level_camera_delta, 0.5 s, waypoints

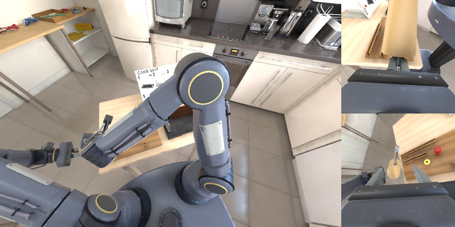R -306 478 219, -52 69 50, 84 51 16, 85. L -448 647 210, 83 47 29, 32 1 -95, 9. Base. Camera 1475, 0 81 59, 100 0 0

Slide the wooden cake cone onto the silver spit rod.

R568510499525432445465 L453495474500500499491 B500500500
